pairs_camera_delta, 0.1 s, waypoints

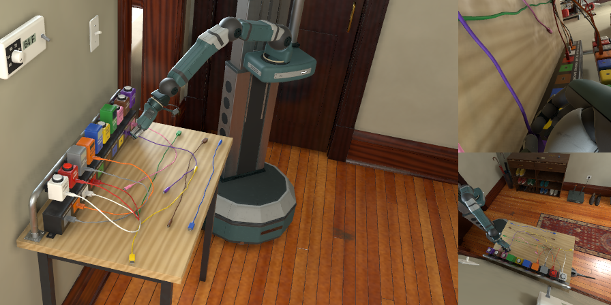R -377 -66 2186, -63 60 50, -19 50 -84, 0, tips 20 36 106, 19 58 107, 6 43 75. Base. Camera 1216, 11 -83 -55

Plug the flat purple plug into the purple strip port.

position x=-8 y=-4 z=+0 rotation rx=-0.1 ry=-0.2 rz=+0.0 thumb thumb_x=-2 thumb_y=+0 thumb_z=+0 index index_x=+0 index_y=+1 index_z=+1 middle middle_x=+0 middle_y=+0 middle_z=+0 | base forward=+0 left=+0 turn_left=+0.0
